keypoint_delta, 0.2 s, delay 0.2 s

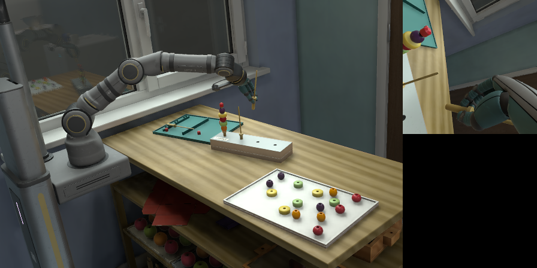R 128 529 1616, 38 92 -2, 32 -11 94, 6, tips 14 29 104, 20 48 105, 6 47 105. Base. Camera 746, -5 37 93, 99 12 0

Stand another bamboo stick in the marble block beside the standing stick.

R485608507536480486528485477t500505499i500498499m500496498 B500500500
